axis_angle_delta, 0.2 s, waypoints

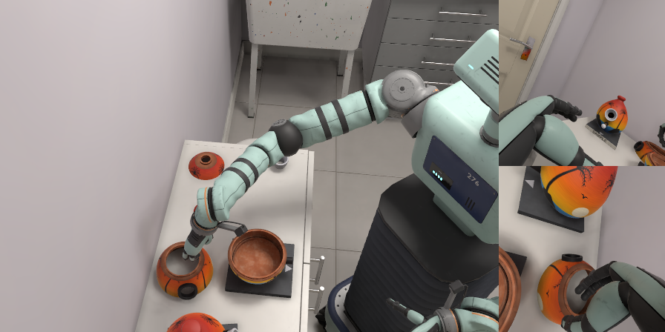R 630 -243 113, -29 -31 -90, 91 20 -37, 32, tips 13 17 104, 18 61 105, 4 61 105. L 375 132 147, 50 -83 -26, -87 -48 -11, 81, tips 13 10 103, 18 -89 104, 3 -89 105. Base. Camera 827 334 1188, -31 -54 -78, -87 50 0

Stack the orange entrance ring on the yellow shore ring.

right position: 1.0 -0.4 -0.5; rotation: -0.50 0.36 0.78 8.9; gripper: 3.2; thumb: 0.0 0.0 0.0; index: 0.0 0.0 0.0; middle: 0.0 0.0 0.0
left position: 0.0 0.0 0.0; rotation: -0.39 -0.82 -0.42 0.1
base: 0.0 0.0 0.0
